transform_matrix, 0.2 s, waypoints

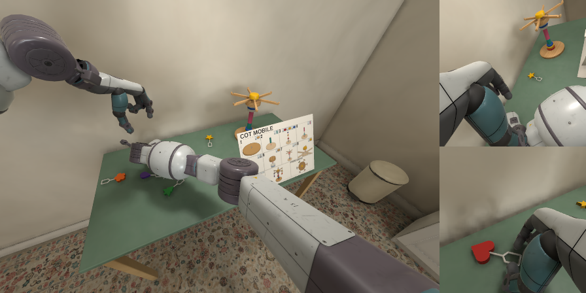R 852 366 11, 28 42 -87, 85 -53 2, 16, tips 24 32 134, 26 83 135, 9 54 93. L 663 251 366, 1 0 -100, -92 39 -1, 48, tips 21 -11 153, 21 -105 155, 9 -55 93. Base. Head -2 43. Camera 229 -3 643, 73 -3 -69, -4 -100 0
right matrix: 0.449 0.849 0.279 0.852 0.741 -0.528 0.416 0.366 0.500 0.020 -0.866 0.011; gripper: 0.016; thumb: 0.024 0.032 0.134; index: 0.026 0.083 0.135; middle: 0.009 0.054 0.093
left matrix: -0.391 -0.920 0.008 0.663 -0.920 0.391 0.001 0.251 -0.004 -0.007 -1.000 0.366; gripper: 0.048; thumb: 0.021 -0.011 0.153; index: 0.021 -0.105 0.155; middle: 0.009 -0.055 0.093
base: 0.000 0.000 0.000
head: -0.042 0.756

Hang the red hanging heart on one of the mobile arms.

right matrix: 0.447 0.848 0.285 0.853 0.739 -0.530 0.416 0.366 0.504 0.025 -0.863 -0.002; index: 0.026 0.084 0.135; middle: 0.008 0.054 0.093
left matrix: -0.391 -0.920 0.008 0.663 -0.920 0.391 0.001 0.250 -0.004 -0.007 -1.000 0.366; index: 0.022 -0.104 0.155; middle: 0.009 -0.054 0.092
